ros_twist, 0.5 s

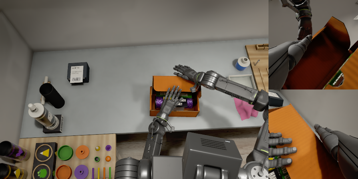R 567 -35 984, -3 23 -97, 86 51 10, 24, tips 47 87 62, 23 120 82, 3 128 86, -15 123 80, -34 103 71. L 505 8 915, 84 -27 -47, -38 33 -86, 23, tips 47 -87 63, 22 -119 84, 4 -126 89, -15 -122 82, -34 -102 73. Base. Camera -1 148 2113, 42 6 -91, 4 -100 -5

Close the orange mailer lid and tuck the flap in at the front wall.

right_twist: {linear: {x: -0.108, y: 0.004, z: -0.028}, angular: {x: -0.01, y: 0.13, z: -0.02}}
right_gripper: {position: 0.024}
right_thumb: {thumb_x: 0.000, thumb_y: 0.000, thumb_z: 0.000}
right_index: {index_x: 0.000, index_y: 0.000, index_z: 0.000}
right_middle: {middle_x: 0.000, middle_y: 0.000, middle_z: 0.000}
right_ring: {ring_x: 0.000, ring_y: 0.000, ring_z: 0.000}
right_little: {little_x: 0.000, little_y: 0.000, little_z: 0.000}
left_twist: {linear: {x: -0.079, y: 0.036, z: -0.022}, angular: {x: 0.02, y: 0.26, z: -0.08}}
left_gripper: {position: 0.024}
left_thumb: {thumb_x: 0.000, thumb_y: 0.000, thumb_z: 0.000}
left_index: {index_x: 0.000, index_y: 0.000, index_z: 0.000}
left_middle: {middle_x: 0.000, middle_y: -0.010, middle_z: -0.010}
left_ring: {ring_x: 0.000, ring_y: 0.000, ring_z: 0.000}
left_little: {little_x: 0.000, little_y: 0.000, little_z: -0.003}
cmd_vel: {linear: {x: 0.000, y: 0.000}, angular: {z: 0.000}}
